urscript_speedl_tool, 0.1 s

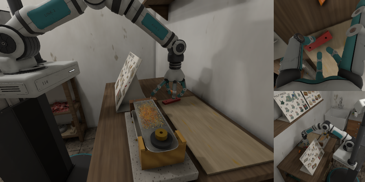R 188 306 631, 0 100 1, 42 1 -91, 45, tips 0 -31 147, 112 -36 130, 18 25 146, -18 25 147, -113 -37 129. Base. Camera 361, -2 40 92, 100 6 0

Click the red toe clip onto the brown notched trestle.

speedl(in_tool([-0.002, 0.005, 0.021, 0.00, 0.00, 0.00]), a=5)
rq_move(181)
set_thumb([0.000, 0.000, 0.000])
set_index([0.000, 0.000, 0.000])
set_middle([0.000, 0.000, 0.000])
set_ring([0.000, 0.000, 0.000])
set_little([0.000, 0.000, 0.000])
set_base([0.000, 0.000, 0.00])
